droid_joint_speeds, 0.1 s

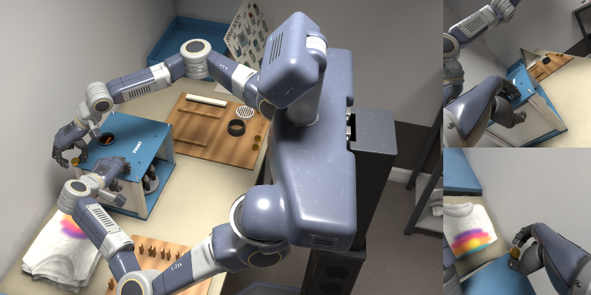R joints 28 87 -95 61 83 -47 10, 672 -121 1013, 0 0 -100, 90 45 0, 34, tips 15 23 124, 24 71 125, 6 71 126, -10 40 66, -21 39 60. L joints 14 58 -62 61 105 -68 -71, 511 -87 1000, -5 -42 -91, 13 90 -42, 34, tips 15 -22 124, 21 -71 125, 4 -71 125, -12 -72 121, -27 -73 109. Torso joints 646. Base. Camera 66 735 2055, 13 -68 -72, -98 -18 0

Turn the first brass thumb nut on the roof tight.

[-0.03, -0.17, 0.29, -0.29, 0.44, -0.18, -1.24, 0.64, 0.000, 0.000, 0.000, 0.000, 0.000, 0.000, 0.000, 0.000, 0.000, 0.000, 0.000, 0.000, 0.000, 0.000, 0.000, -0.01, 0.00, 0.00, -0.01, 0.00, 0.00, -0.01, 0.65, 0.000, 0.000, 0.000, 0.000, 0.000, 0.000, 0.000, 0.000, 0.000, 0.000, 0.000, 0.000, 0.000, 0.000, 0.000, 0.005, 0.000, 0.000, 0.00]
